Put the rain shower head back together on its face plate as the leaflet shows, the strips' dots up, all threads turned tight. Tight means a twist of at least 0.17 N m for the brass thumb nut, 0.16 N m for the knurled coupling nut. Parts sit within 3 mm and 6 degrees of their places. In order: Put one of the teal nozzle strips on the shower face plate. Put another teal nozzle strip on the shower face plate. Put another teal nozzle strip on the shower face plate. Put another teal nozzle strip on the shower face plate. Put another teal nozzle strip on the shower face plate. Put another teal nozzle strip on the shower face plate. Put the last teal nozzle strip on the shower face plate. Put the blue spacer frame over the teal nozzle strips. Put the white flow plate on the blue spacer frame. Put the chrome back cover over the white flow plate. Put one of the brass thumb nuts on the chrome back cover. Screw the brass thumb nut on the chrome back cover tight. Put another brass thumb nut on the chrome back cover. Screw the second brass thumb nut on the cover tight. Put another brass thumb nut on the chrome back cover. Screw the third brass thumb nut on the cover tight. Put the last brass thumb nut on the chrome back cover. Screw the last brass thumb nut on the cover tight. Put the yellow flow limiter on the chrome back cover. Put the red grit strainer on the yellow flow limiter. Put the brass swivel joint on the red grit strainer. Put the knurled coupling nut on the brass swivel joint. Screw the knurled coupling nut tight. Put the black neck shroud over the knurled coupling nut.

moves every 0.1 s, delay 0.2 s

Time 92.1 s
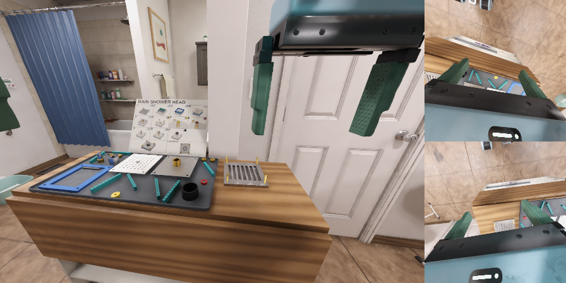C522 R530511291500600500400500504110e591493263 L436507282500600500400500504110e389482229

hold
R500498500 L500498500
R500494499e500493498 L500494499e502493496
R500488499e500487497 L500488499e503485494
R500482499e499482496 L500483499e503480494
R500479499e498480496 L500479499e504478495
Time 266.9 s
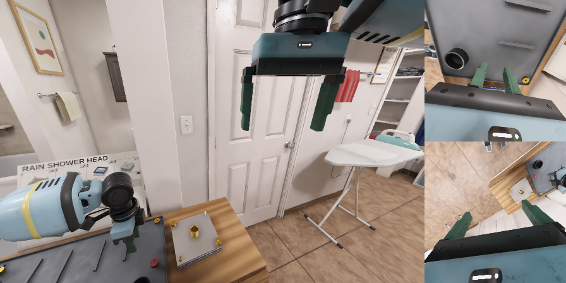C522 R530516309500600500400500504110e588497272 L436616326501600500467500594036e378554278

L437500493500466500500
L437500493500466501500
L438500493499465501500
L438500494500465500500
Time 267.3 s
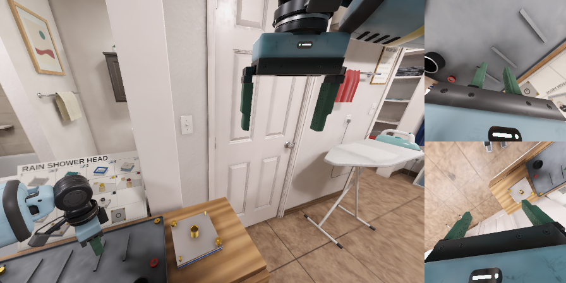C522 R530516309500600500400500504110e588497272 L412616324501600501428500569036e365553262

L438500494500466500500
L438500493500466500500
L438500493500465501500
L438500494500465501500
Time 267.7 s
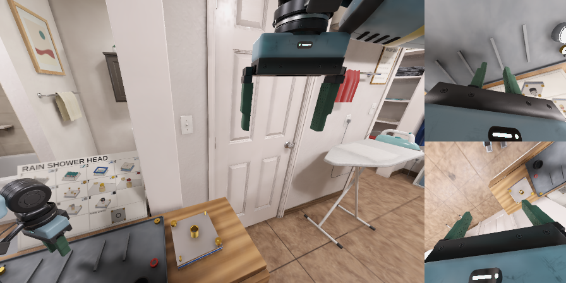C522 R530516309500600500400500504110e588497272 L381615321501600500402500517036e359554248

L438500494500465500500
L439501493500466500500
L447504494500469501500e500498498
L457507495500474501500e501499502
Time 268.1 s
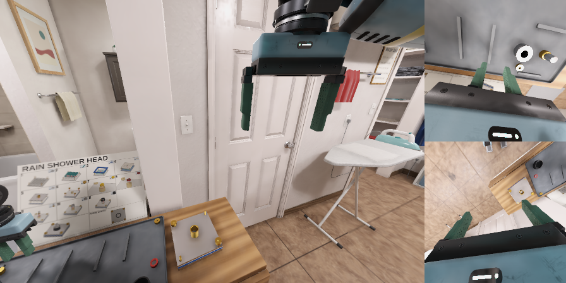C522 R530516309500600500400500504110e588497272 L354616318501600500407501464036e356554241

L473511498500484501500e501500505
L487515499
L496511501
L499507500
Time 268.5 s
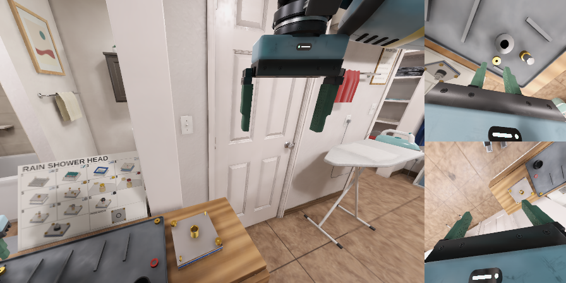C522 R530516309500600500400500504110e588496272 L338620317501600500423500437036e357554242

L500504500
hold
L500500500
hold
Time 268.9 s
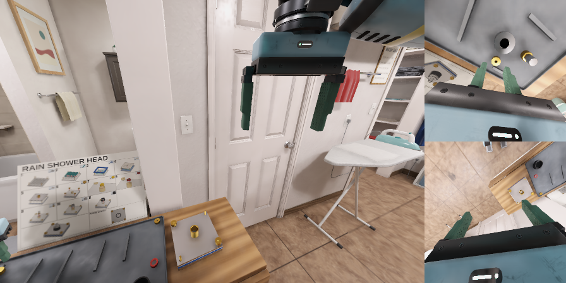C522 R530515309500600500400500504110e588497272 L337622317500600500422500437036e357554243

L500501500
L501507499
L502514497
L501515497
L500512498
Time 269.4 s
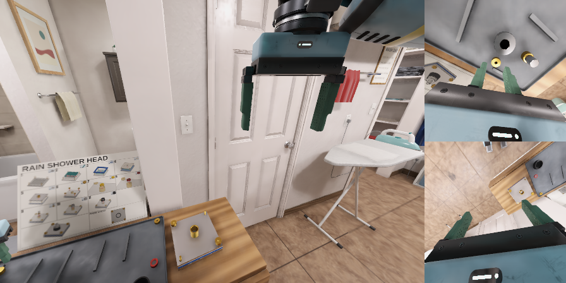C522 R530515309500600500400500504110e588497272 L338624316500600500422500437036e357555243

L501511500
L501510500
L500506500
hold
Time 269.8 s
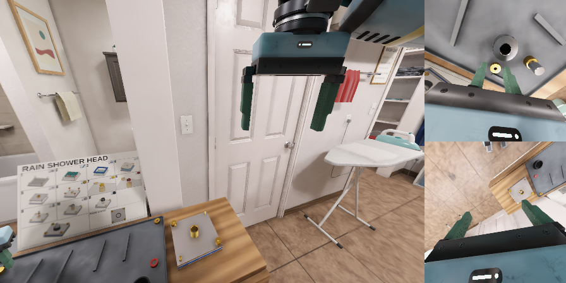C522 R530515309500600500400500504110e588497272 L338629316500600500422500437036e357556243

hold
L500500500500500500464
hold
hold
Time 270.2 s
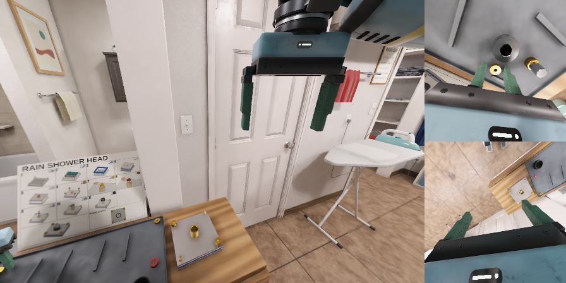C522 R530515309500600500400500504110e588497272 L338631316500600500422500437036e357556243

hold
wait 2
L500489500
L502478500
L512468501501499500500
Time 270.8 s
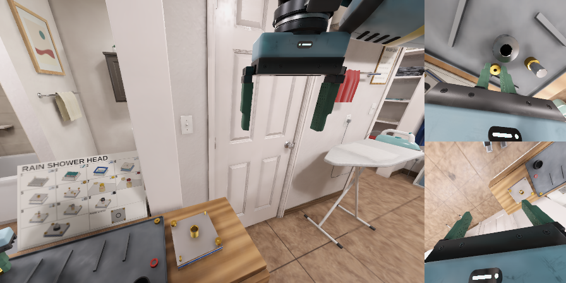C522 R530515309500600500400500504110e588497272 L338631316500600500422500437022e357556243

L525465501500498500500
L544475502500497500500
L559490503500496500500
L566498503500495499500
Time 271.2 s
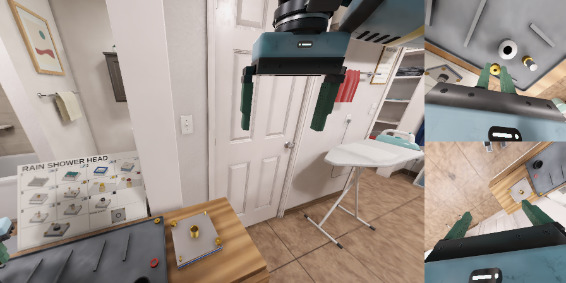C522 R530515309500600500400500504110e588497272 L343618316500600500423500436022e356554240

L566500503499495499500
L567500503499496499500e504498516
L568500503500496499500
L567498504500496499500
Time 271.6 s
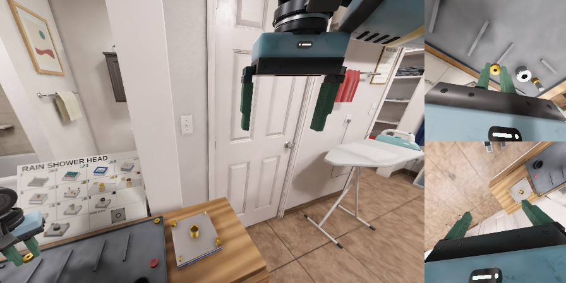C522 R530515309500600500400500504110e588497272 L366616316499600501427500431022e356554240

L567499503500495499500
L567499503500495499500
L566499503500496500500e518500537
L566499503500496500500e522498539
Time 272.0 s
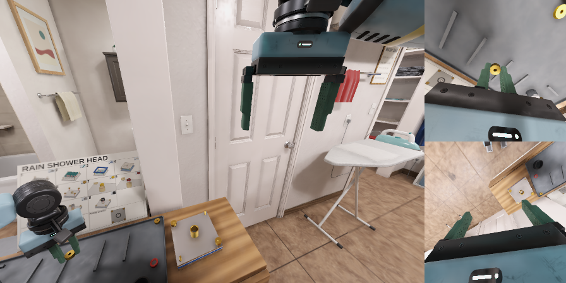C522 R530515309500600500400500504110e588496272 L396615318500600500432500427022e360553251

L566499503500495499500e527500541
L566499502500495499500e532502542
L566499502500496499500e536502542
L566498503500496499500e541501541
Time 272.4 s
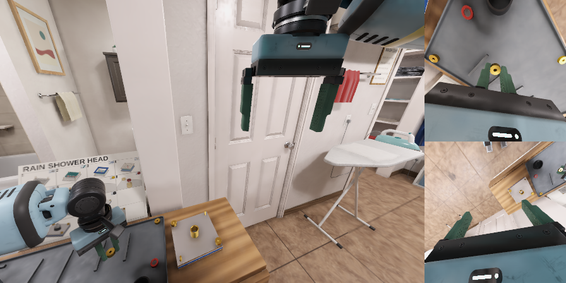C522 R530516309500600500400500504110e588497273 L428615319500600500438500422022e370554269

L565499503500496500500e544502538
L560498503500496500500e544501533
L552499502500496499500e540501526
L538501501501497499500
